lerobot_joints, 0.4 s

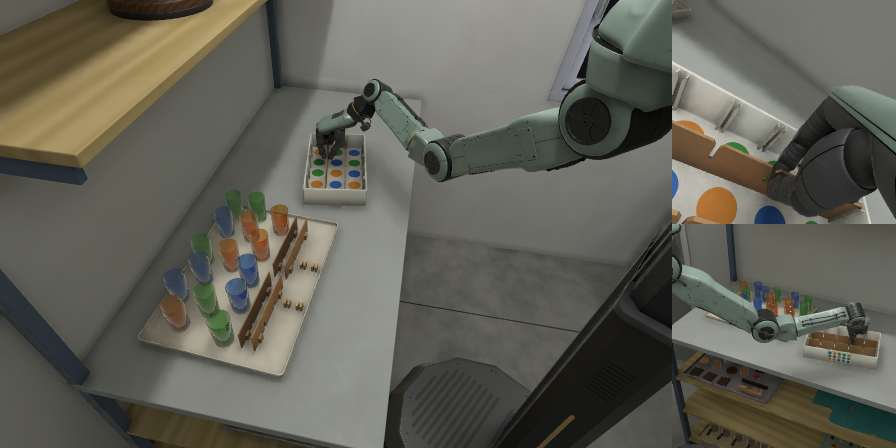R joints 20 43 55 35 -73 -55, 799 -125 50, 7 7 -100, 84 53 10, 0, tips 20 47 149, 22 67 150, 8 54 76, -13 52 67. Torso joints 632. Base. Camera -2 673 817, 50 -52 -69, -72 -70 1
{"j1.pos": 20.0, "j2.pos": 43.1, "j3.pos": 55.1, "j4.pos": 34.6, "j5.pos": -72.8, "j6.pos": -54.6, "grip.pos": 0, "thumb_x.pos": 19.7, "thumb_y.pos": 47.3, "thumb_z.pos": 148.7, "index_x.pos": 22.3, "index_y.pos": 66.6, "index_z.pos": 150.5, "middle_x.pos": 8.4, "middle_y.pos": 54.0, "middle_z.pos": 75.7, "ring_x.pos": -13.4, "ring_y.pos": 52.0, "ring_z.pos": 67.1, "t1.pos": 631.7, "forward.pos": 0.0, "left.pos": 0.0, "turn_left.pos": 0.0}

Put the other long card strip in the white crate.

{"j1.pos": 19.9, "j2.pos": 43.0, "j3.pos": 55.0, "j4.pos": 34.6, "j5.pos": -72.7, "j6.pos": -54.6, "grip.pos": 1, "thumb_x.pos": 20.1, "thumb_y.pos": 41.2, "thumb_z.pos": 148.7, "index_x.pos": 21.8, "index_y.pos": 72.6, "index_z.pos": 150.4, "middle_x.pos": 8.4, "middle_y.pos": 53.5, "middle_z.pos": 78.6, "ring_x.pos": -13.4, "ring_y.pos": 51.1, "ring_z.pos": 69.6, "t1.pos": 631.7, "forward.pos": -0.1, "left.pos": 0.0, "turn_left.pos": 0.0}
